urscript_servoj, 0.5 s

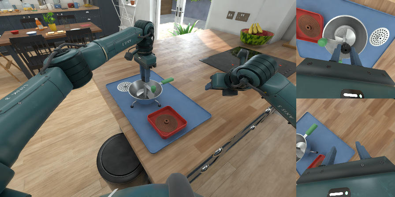R joints 58 37 -48 108 -141 87 44, 579 -171 174, 67 7 -74, 10 -99 0, 61. L joints 90 10 -79 40 -98 97 164, 628 136 153, 0 0 -100, 71 71 0, 28. Torso joints 470. Base. Head 11 41. Camera 112 17 486, 74 15 -66, 20 -98 0
servoj([1.0105, 0.6398, -0.8341, 1.8808, -2.4681, 1.5232, 0.7666]) # right
rq_move(113) # right
servoj([1.5667, 0.1817, -1.3767, 0.7026, -1.7172, 1.6929, 2.8666]) # left
rq_move(189) # left
set_torso([0.470])
set_base([0.000, 0.000, 0.0000])
set_head([0.1997, 0.7200])

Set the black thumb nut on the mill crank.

servoj([1.5496, 0.1768, -1.3817, 0.7000, -1.7225, 1.6748, 2.8674]) # left
rq_move(203) # left
